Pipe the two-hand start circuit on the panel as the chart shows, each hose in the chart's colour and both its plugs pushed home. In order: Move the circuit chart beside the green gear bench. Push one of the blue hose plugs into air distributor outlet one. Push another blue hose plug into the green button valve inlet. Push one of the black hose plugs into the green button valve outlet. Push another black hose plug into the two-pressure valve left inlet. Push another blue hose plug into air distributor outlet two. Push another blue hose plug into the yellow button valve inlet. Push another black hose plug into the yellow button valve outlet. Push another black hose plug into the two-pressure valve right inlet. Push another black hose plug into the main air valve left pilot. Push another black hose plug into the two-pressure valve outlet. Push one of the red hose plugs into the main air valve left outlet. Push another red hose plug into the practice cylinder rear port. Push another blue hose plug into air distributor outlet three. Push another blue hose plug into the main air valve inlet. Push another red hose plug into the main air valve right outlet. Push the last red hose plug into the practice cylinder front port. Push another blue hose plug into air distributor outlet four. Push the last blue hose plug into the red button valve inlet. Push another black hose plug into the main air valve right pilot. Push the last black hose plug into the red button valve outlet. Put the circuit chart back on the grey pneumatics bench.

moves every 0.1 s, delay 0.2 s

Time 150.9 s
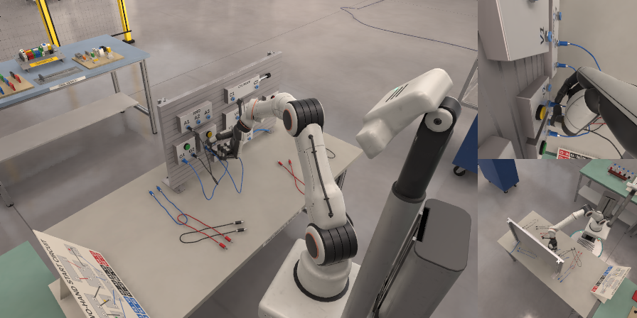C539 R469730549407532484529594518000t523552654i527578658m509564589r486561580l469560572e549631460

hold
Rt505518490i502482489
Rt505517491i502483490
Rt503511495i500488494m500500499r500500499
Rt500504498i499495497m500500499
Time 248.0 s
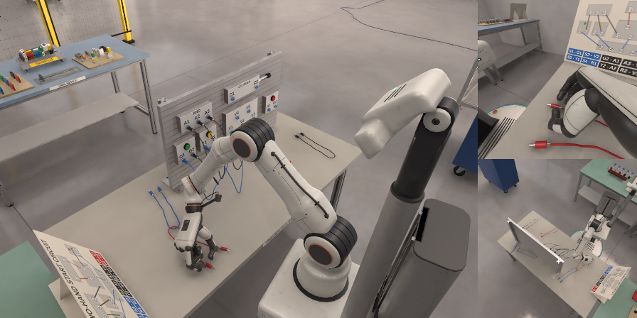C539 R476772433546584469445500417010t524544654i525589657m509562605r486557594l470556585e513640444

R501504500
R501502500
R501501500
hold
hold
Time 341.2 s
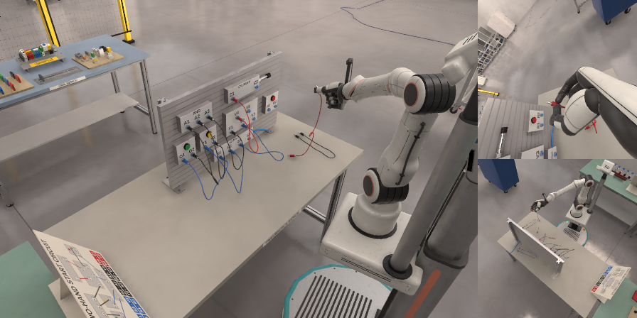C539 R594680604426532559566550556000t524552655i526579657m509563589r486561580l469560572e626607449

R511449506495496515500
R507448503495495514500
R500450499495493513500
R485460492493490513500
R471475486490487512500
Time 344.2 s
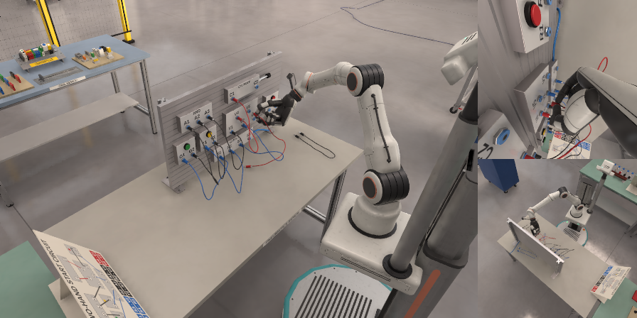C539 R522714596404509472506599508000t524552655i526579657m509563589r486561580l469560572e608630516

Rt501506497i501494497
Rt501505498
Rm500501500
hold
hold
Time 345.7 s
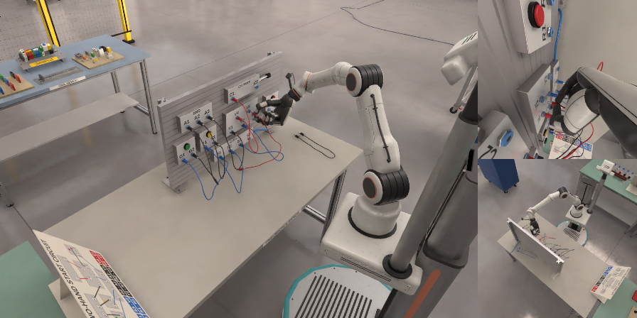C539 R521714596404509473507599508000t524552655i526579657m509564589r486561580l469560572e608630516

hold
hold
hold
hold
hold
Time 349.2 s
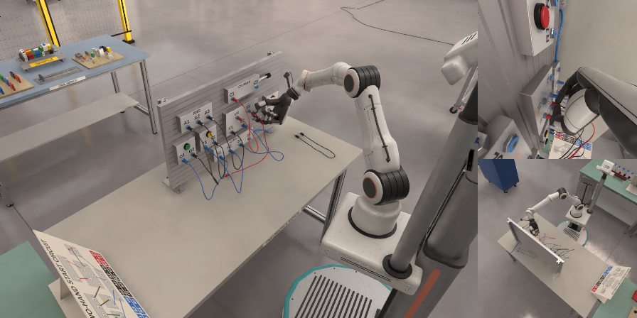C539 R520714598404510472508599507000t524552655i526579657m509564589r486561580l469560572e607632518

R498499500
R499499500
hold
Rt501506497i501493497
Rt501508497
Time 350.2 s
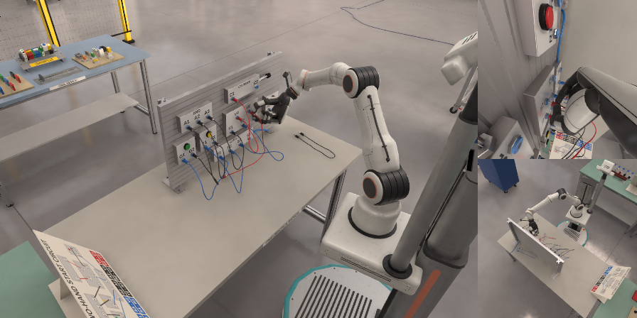C539 R519714599404510472508599507000t524553655i526579657m509564589r486561580l469560572e606633519

hold
R500499499
hold
hold
hold
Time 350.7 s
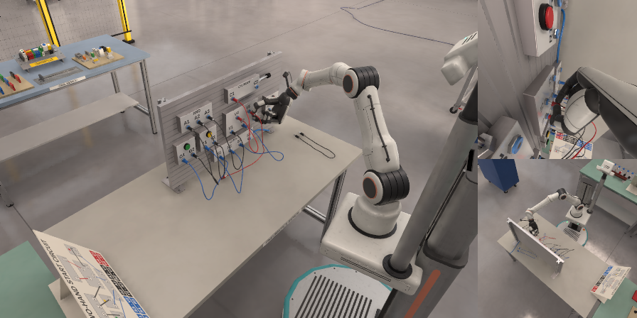C539 R519714599404510472508599507000t524553655i526579657m509564589r486561580l469560572e606633519

R500499500
R501499501
R501498501
R501498502
hold
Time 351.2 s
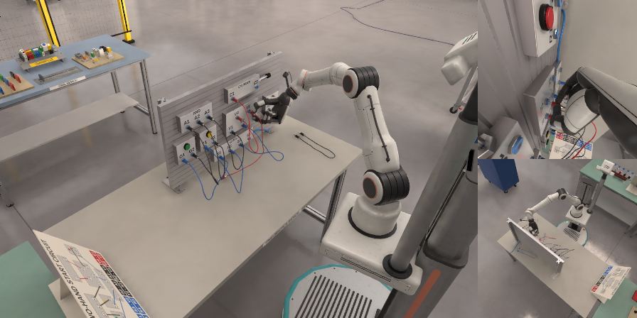C539 R519714599404510472508599507000t524553655i526579657m509564589r486561580l469560572e606633519

hold
hold
hold
hold
hold
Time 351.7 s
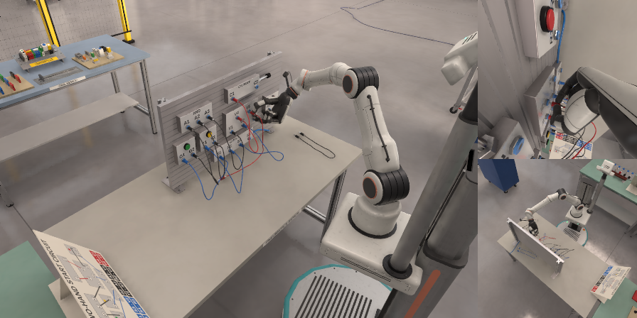C539 R519714600404510472508599507000t523553655i526579657m509564589r486561580l469560572e606633519

hold
hold
hold
hold
hold
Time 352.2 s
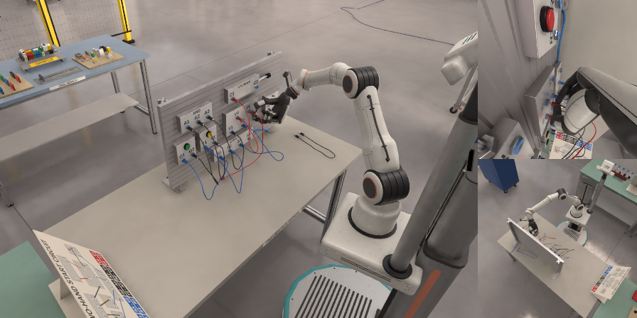C539 R519714600404510472508599507000t523553655i526579657m509564589r486561580l469560572e606633519

hold
hold
hold
hold
hold
hold
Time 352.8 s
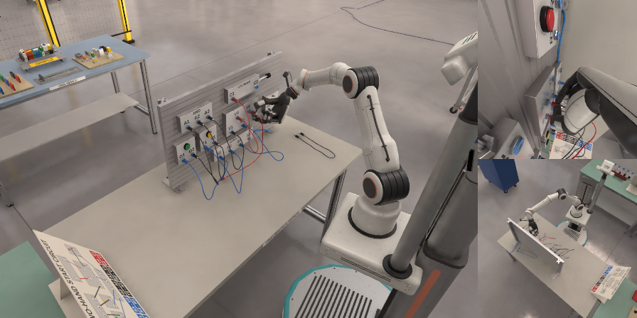C539 R519714600404510472508599507000t523553655i526579657m509564589r486561580l469560572e606633519

Rt503516492i503484491
R500498501t504519490i504481489
Rt504520489
R500498502i504480488
hold
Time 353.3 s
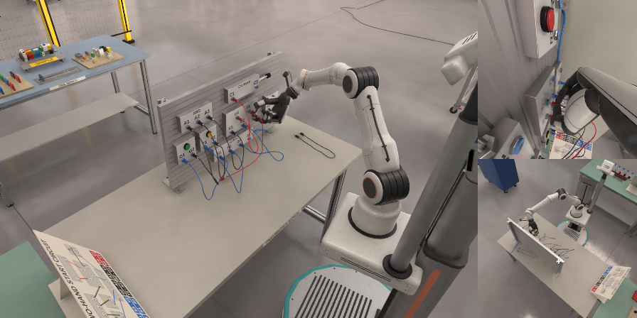C539 R519714600404510472508599507000t524553655i526579658m509564589r486561580l469560572e606633519

R500498501
R500498502
R498498504
R496497506
R494497507
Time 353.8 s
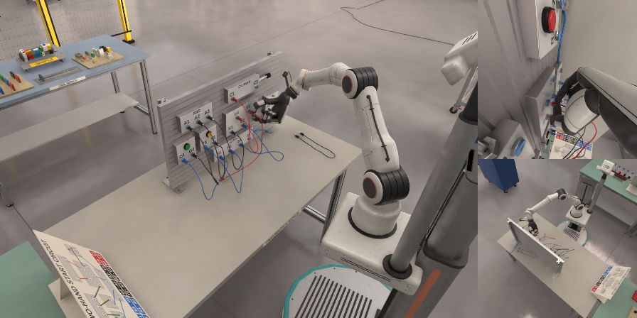C539 R519715601405510472508599507000t522554655i527579658m509564589r486561580l469560572e606634520

R493498507
R494498505
hold
Rt508519490
hold
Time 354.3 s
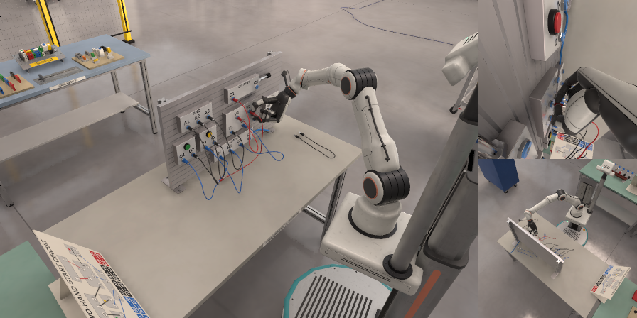C539 R517714602404510472508599507000t521554654i527580658m509564589r486561580l469560572e605635521

R497498503
hold
R495498505
R494498505
Rt506519490
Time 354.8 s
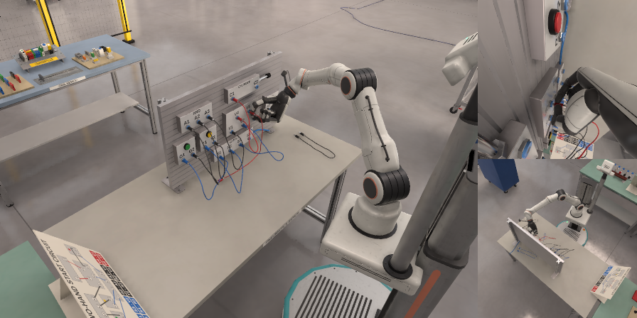C539 R517714602404510472508599507000t521554654i527580658m509564589r486561580l469560572e605635521

hold
hold
R494498505
R493498507
hold
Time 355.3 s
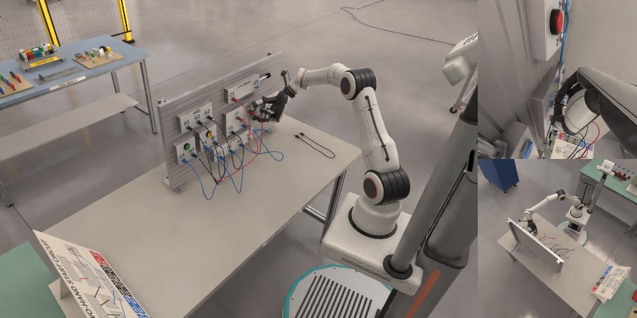C539 R517714603404510472509599506000t521554654i527580658m509564589r486561580l469560572e605636522

hold
R497498502
R501498499
R501499498
R501498499
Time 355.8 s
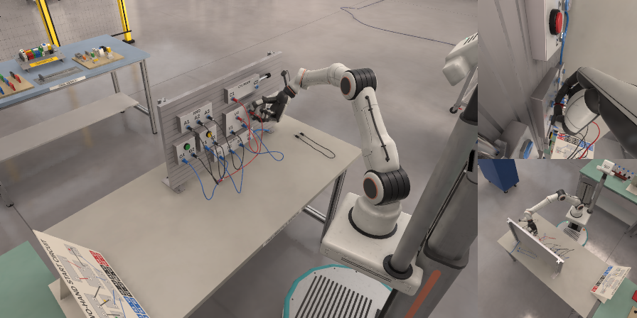C539 R517714602404510473508599507000t522554655i527580658m509564589r486561580l469560572e605635521

hold
hold
hold
hold
hold
hold
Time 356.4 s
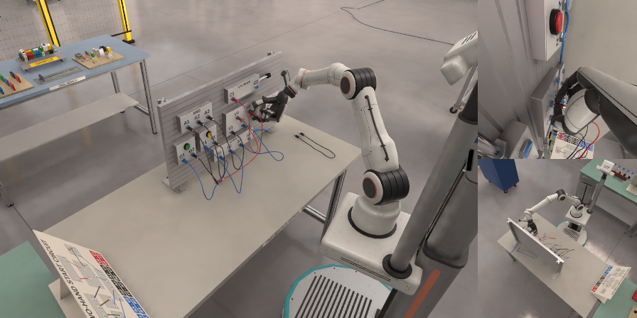C539 R517714602404510472508599507000t522554655i527580658m509564589r486561580l469560572e605635521

hold
Rt505518490
Rt502509496i501490495
Rt500499500i500499500
Ri500501500
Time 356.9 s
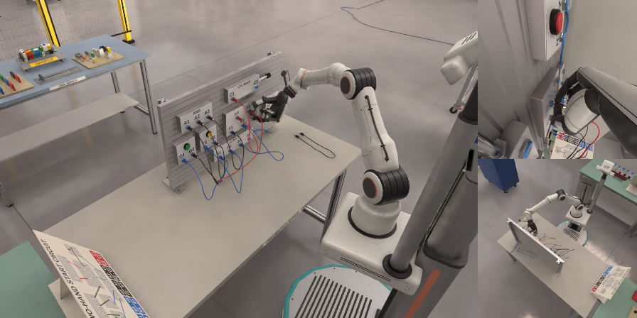C539 R517714602404510472508599507000t522554655i527580658m509564589r486561580l469560572e605635521

Rt500498500i500502500
Rt500497500i500503500
Rt500496500i500503500
Rt501495500i499506499m500498507r500500504l500500503
Rt502497500i499504499m500499508r500499506l501497507
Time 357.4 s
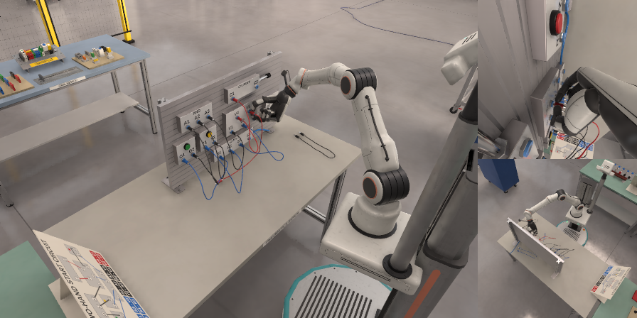C539 R517714603404510472508599507002t522550655i527583659m509564589r486561580l469560572e606635521

Ri498502499m500500508r501495507l501498505
Ri499500499m500500508r500497508l501497507
R505499495t501500500m500499507r500500505l501499505
R512499489t501502500i500498499m500499507r500500506l501499505
R512499488t500505500i500495500l501499503
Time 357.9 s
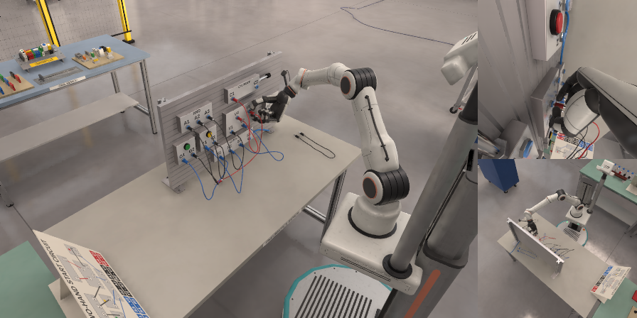C539 R517714602404510472508599507006t524547655i525587657m509562602r486558590l469556582e606635521

R506499493t500505500
Rt500504500i500495500l500500501
Rt501503500i501494500
Rt500503500
Rt500503500i501494500
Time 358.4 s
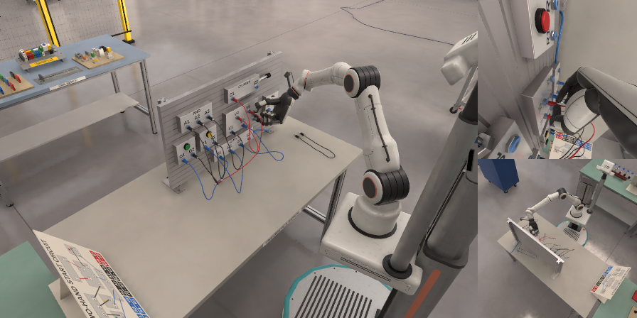C539 R520714599404510473508599507000t524553655i526582657m509562605r486557594l470555585e607632519

Rt501503498i501495497m500500499r500500499l501500499
Rt501510494i502489493m500500496r500501496l501501497
Rt502517489i503483488m500499495r500500496l501501496
Rt503519489i504482488m500500495r500500496
Rt502520489i501480487m500500495r500500496l501501496
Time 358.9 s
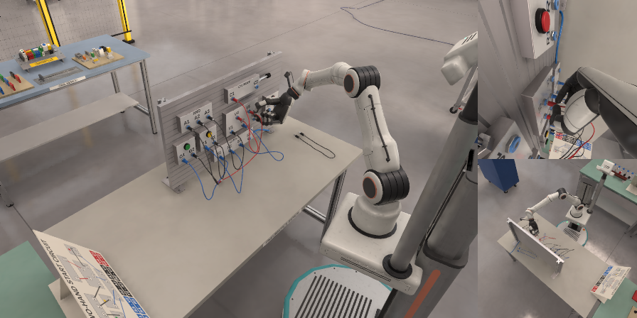C539 R521714599404510472508599507000t525553655i528579658m509562602r486558591l470556582e607632519

Rt503520489m500500496r500500496
Ri504480488m500500496r499501496l500501497
R501498499m500500496r499501496l500500497
hold
R501499499m500500496r500501496l500501497
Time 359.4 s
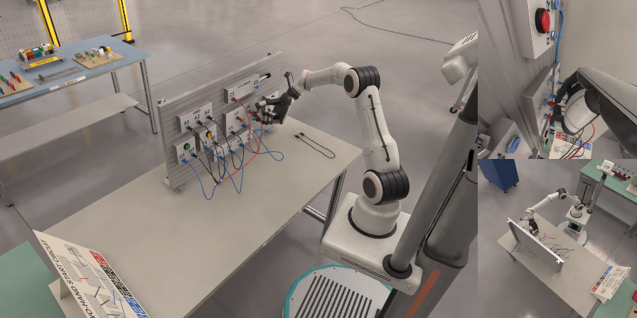C539 R520714599404510472508599507000t523553655i526579658m509562596r486558585l470558577e607632519

R499499501
R496499503t505520489m500501497r500501497l500501497
R494499505m500502498r500502498l500501498
R492498506
hold
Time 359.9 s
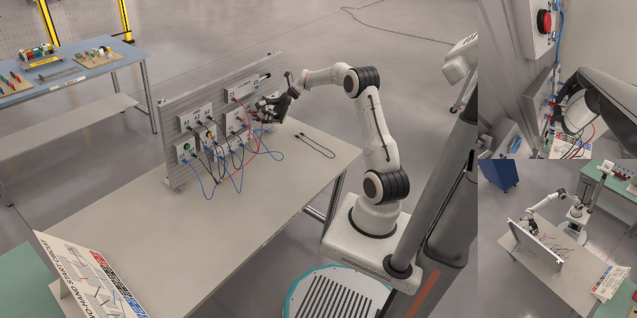C539 R520714600404510472508599507000t523553655i526579658m509563591r486559581l469559573e607633519

hold
hold
R499498500
R501498498
R501499497
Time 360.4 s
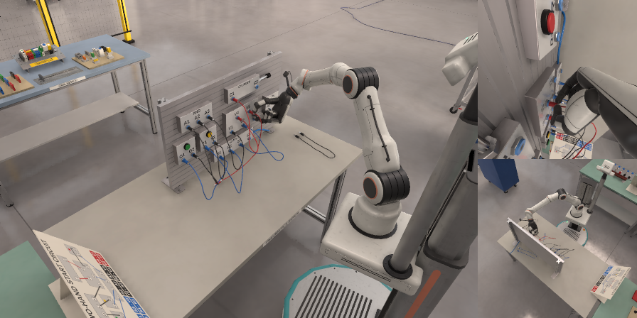C539 R519714601404510473508599507000t522553655i526579658m509564590r486560580l469559572e607633520

R501499498
hold
hold
hold
hold
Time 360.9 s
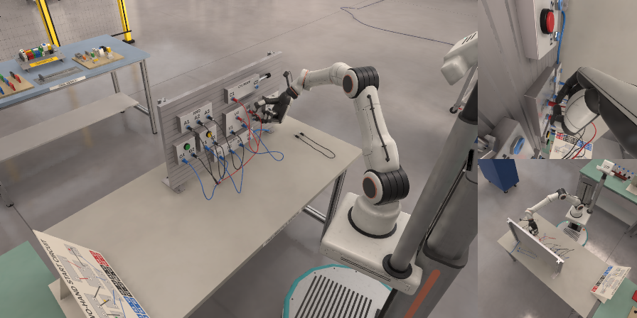C539 R519714600404510472508599507000t523553655i526579658m509564590r486560580l469559572e607633519

hold
hold
hold
hold
hold
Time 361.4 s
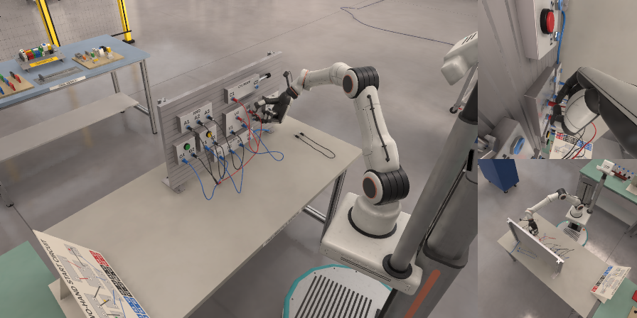C539 R519714600404510472508599507000t523553655i526579658m509564590r486560580l469559572e607633519

hold
hold
hold
hold
hold
hold
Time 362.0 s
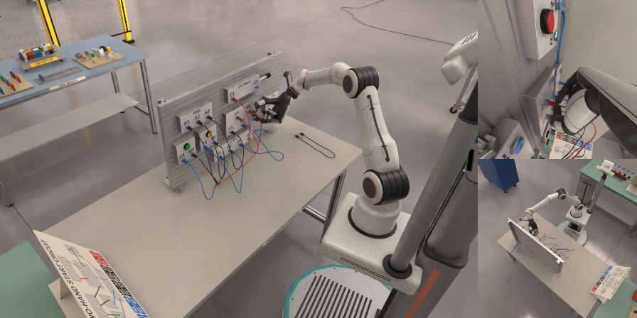C539 R519714600404510472508599507000t523553655i526579658m509564590r486560580l469559572e607633519

hold
hold
hold
hold
hold
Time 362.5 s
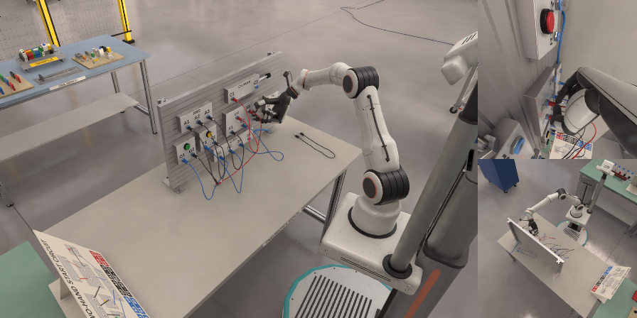C539 R519714600404510472508599507000t523553655i526579658m509564590r486560580l469559572e607633519

hold
hold
hold
hold
Rt506520489m500500499r499501499
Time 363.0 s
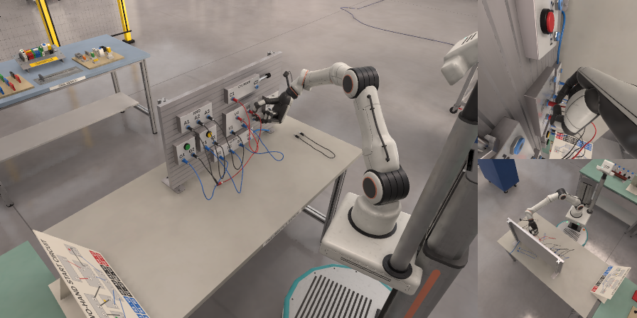C539 R519714600404510472508599507000t523553655i526579658m509564590r486560580l469559572e607633519

hold
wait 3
Rt503512495i502489494
Rt500501500i500499500
Rt500499500i500501500
Rt500498500i500502500
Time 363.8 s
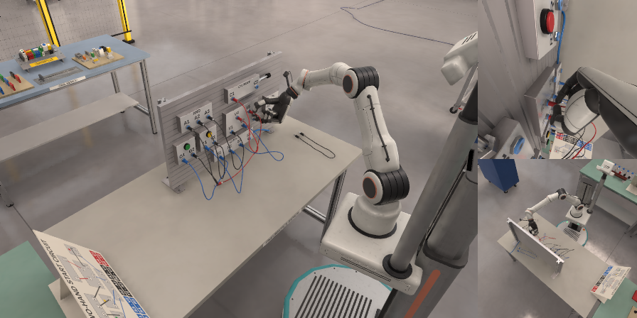C539 R519714600404510472508599507000t523553655i526579658m509564589r485561579l469560572e607633519

Rt500497500i499503500
Rt500496500i499503500
Rt500496499i499505499m500499505r500499502l500499502
Rt501498500i500504499m500498510r500497509l501497507
Rt501500500i500502499m500498512r500499507l501498505
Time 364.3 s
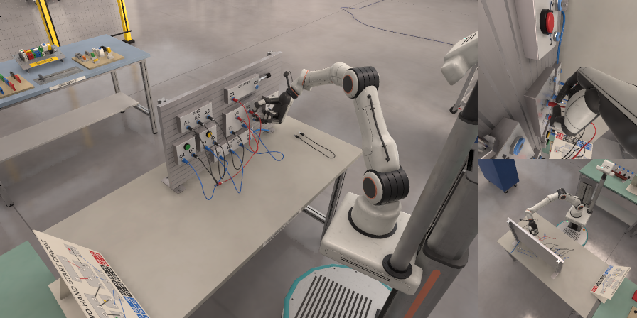C539 R519714600404510472508599507002t523550655i525582658m509564589r485561579l469560572e607633519

Rm499499510r500499504l501498507
R501499498m500500503r500500503l501499506
R502499497m500500503
R504498495m500501503r500500503
R505498492r500500503l501500502
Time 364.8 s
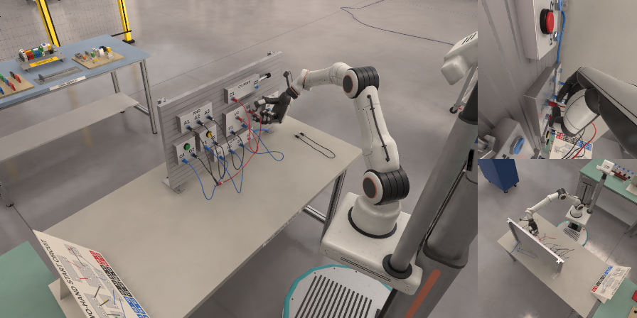C539 R519714600404510472508599507004t524548655i525586657m509561602r486558588l469556582e607633519

R505499489r500500503
R502499487r500500503
R499499486r500499502
R495499487
R495499491r500499501
